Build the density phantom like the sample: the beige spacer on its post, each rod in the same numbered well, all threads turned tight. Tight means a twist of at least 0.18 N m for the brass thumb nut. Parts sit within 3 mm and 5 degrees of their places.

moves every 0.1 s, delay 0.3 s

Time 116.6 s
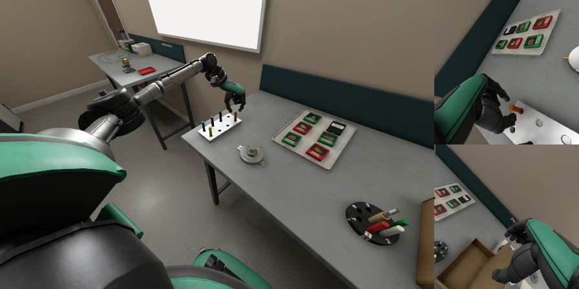C546 R623511257500600500554500584070t515504625i521589626m504589625r488590622l473588609e614522176 L512595390499600500401499488012t515472624i516435625m506456573r490460566l478461559e435549327 E533540

Lt500494499i500505499m500500499r500500499l500500499
Lt500498501i500501501m500500501r500500501l500500501
Lt500497501i500502501
Lt500497501i500503501
Lt500494500i501506500
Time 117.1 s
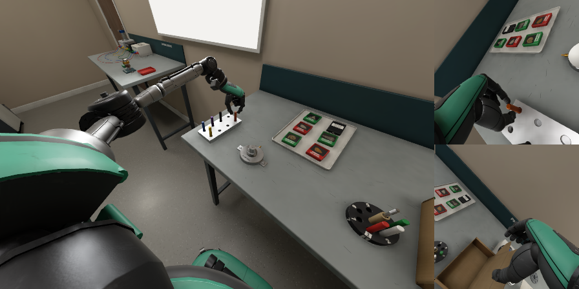C546 R623511257500600500554500584070t515504625i521589626m504589625r488590622l473588609e614522176 L512596390499600500401499488004t515467624i516440625m506456573r490460565l479461559e435549327 E533540

Lt500493500i501506500
Lt500495498i501505498r500500499
Lt500491496i501510496m500500498r500500498l500500498
Lt501486494i502514494m500500497r500500497l501500497
Lm500500497r500500497
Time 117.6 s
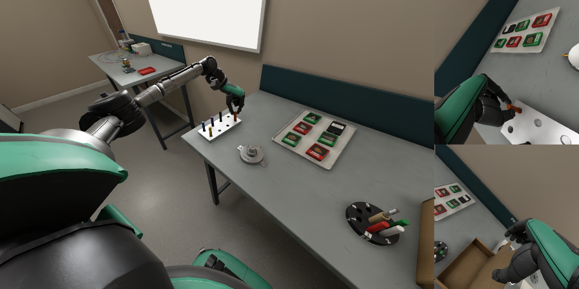C546 R623511257500600500554500584070t515504625i521589626m504589625r488590622l473588609e614522176 L512596390499600500401499488001t515465626i516442627m506456574r490460566l479461560e435549327 E533540

L500498499m500500497r500500497l501499497
L500490499m500500497r500500497
L500480500m500500497r500500497l500500498
L499469500499501499500m500500497r500500497l500500498
L501460497
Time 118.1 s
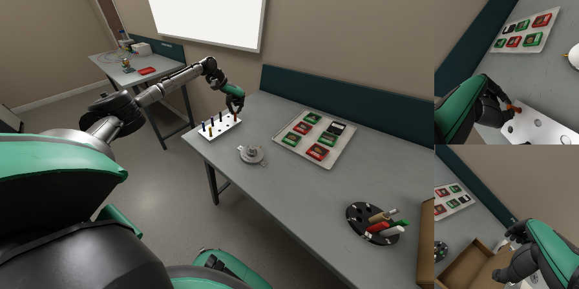C546 R623511257500600500554500584070t515504625i521589626m504589625r488590622l473588609e614522176 L512596390499600500401499488000t515464624i516443626m506456570r490460562l479460556e435549327 E533540

L509462487500503500500t502487496m500500497r500499497l500499498
L519469475500504501500e500488501
L527482465500505500500m500500497l500499498e500493501
L531494460500505500500r499499499e500499500
L532500458500504500500
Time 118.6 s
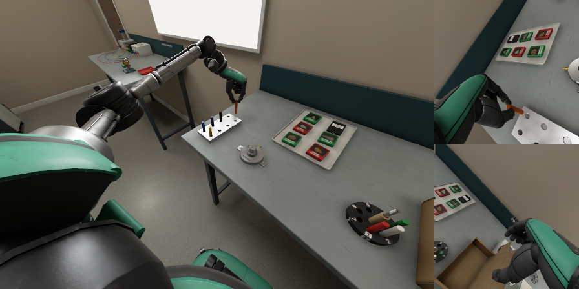C546 R623511257500600500554500584070t515504625i521589626m504589625r488590622l473588609e615522176 L515578386500600500400500492000t515464624i516443626m506456566r490460558l479459553e435543328 E533540

L533500457500504500500
L533500457500505500500m500499499r500498499
L533500457499505500500
L532500458499505500500
L533500458500504500500e519498503
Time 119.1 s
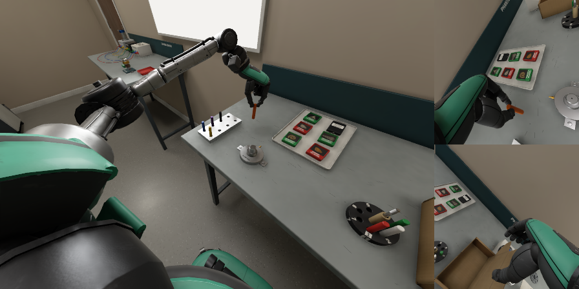C546 R623511257500600500554500584070t515504625i521589626m504589625r488590622l473588609e614522176 L533575364500600500400500500000t515464624i516443626m506456564r490458556l478459551e438543328 E533540

L533500457500504500500
L533499457500505500500
L532500458500505500500
L532500458500505499500
L533500458500504499500e529498499
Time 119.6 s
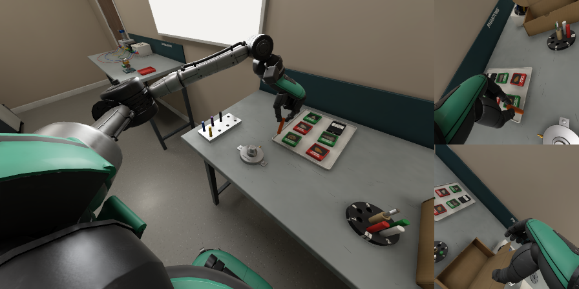C546 R623511257500600500554500584070t515504625i521589626m504589625r488590622l473588609e614522176 L551575341500600500400500509001t515464624i516443626m506455563r490457556l478459551e449544330 E533540

L533500457500504500500e532496497
L533499458500505500500e534497495
L532499458500505500500
L532500458500504500500
L533500458500504499500
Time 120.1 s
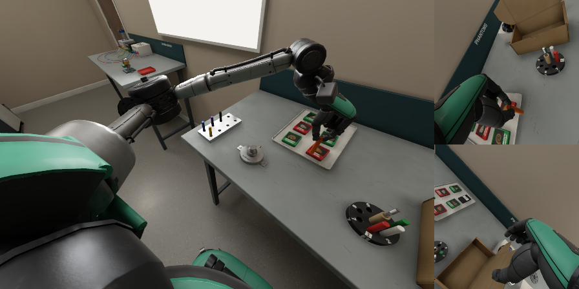C546 R623511257500600500554500584070t515504625i521589626m504589625r488590622l473588609e614522176 L569576318500600500402500518001t515464624i516443626m506455563r490457556l478459551e467543329 E533540

L533500458500505499500
L532500457500505499500e537495483
L531502459500504500500
L528507463500504500500
L519520476500503499500
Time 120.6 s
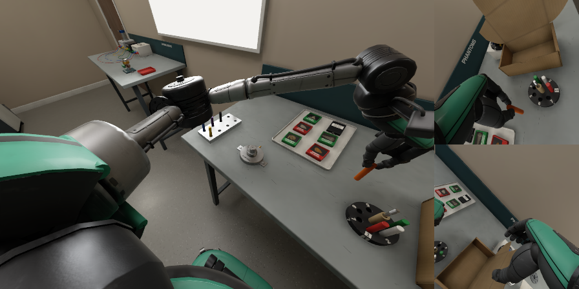C546 R623511257500600500554500584070t515504625i521589626m504589625r488590622l473588609e614522176 L588576295500600500404500527001t515464624i516443626m506455563r490457556l478459551e487542321 E533540

L508531490500502499500
L501531498500502499500
L500524501t503486496
L500513501
L500504500
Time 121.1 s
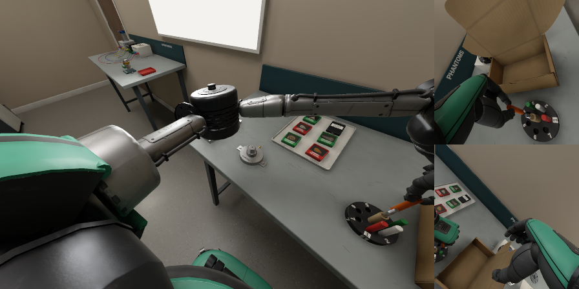C546 R623511258500600500554500584070t515504625i521589626m504589625r488590622l473588609e614522176 L598586282500600500405500532001t515464624i516443626m506455563r490457556l478459551e496547315 E533540

hold
hold
hold
hold
L499499500
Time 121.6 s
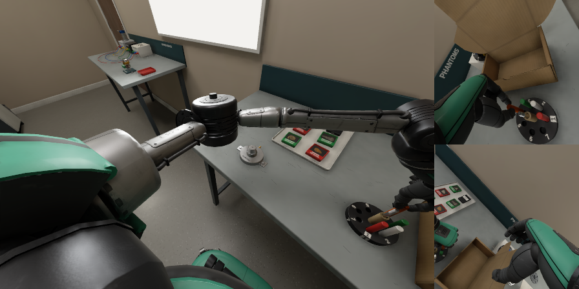C546 R623511258500600500554500584070t515504625i521589626m504589625r488590622l473588609e614522176 L598591282500600500406500533001t516464625i516443626m506455563r490457556l478459551e496549315 E533540

hold
hold
L500499500
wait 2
L500505500
L500510499
L500513499e500502500
L500512500t501490497i502510497e500502500
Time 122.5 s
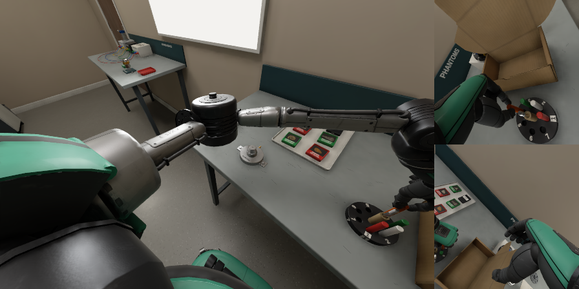C546 R623511258500600500554500584070t515504625i521589626m504589625r488590622l473588609e614522176 L598591282500600500406500533001t516464625i516443626m506455563r490457556l478459551e496549315 E533540

L500507501t500497499i500503499
Lt500501500i500499500
Lt500501500
Lt500502500i500499500
Lt500502500i499498500
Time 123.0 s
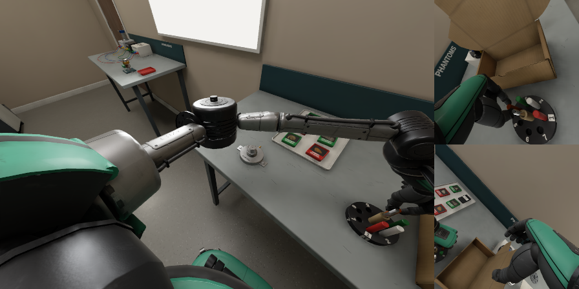C546 R623511257500600500554500584070t515504625i521589626m504589625r488590622l473588609e614522176 L598596282500600500406500533002t516466625i516442626m506455563r490457556l478459551e495550314 E533540

Lt500505500i499494500m500500502r500501501l500501501
Lt500505500m500499504r500501502l501502503
Lm500501505r500502506l501502505
Lt499501500m500502507r500501504
Lm500502505
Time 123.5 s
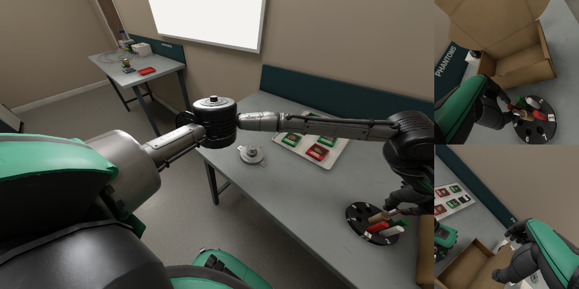C546 R623511257500600500554500584070t515504625i521589626m504589625r488590622l473588609e614522176 L598596282500600500406500533011t516471625i515436626m507454566r490458558l479460553e495550315 E533540

L500492500m500500505r500502503l500500502
L499483500m500500502r500502503
L495473502t500503499i500497499m500500502r500501503l500500502
L489468507500499500500l500500502
L477477517500497500500r500499501
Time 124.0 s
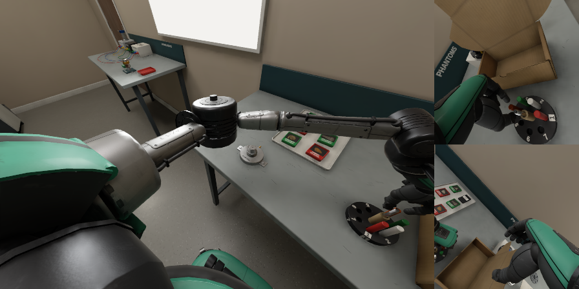C546 R623511257500600500554500584070t515504625i521589626m504589625r488590622l473588609e614522176 L598593282500600500406500533011t515472625i515435626m507456573r490461563l479461557e496549315 E533540

L465491528500496500500t500501500r500499501e465496522
L458499533500496501500
L457500534500496501500r500500501
L458500533500496500500
L458500532500496500500
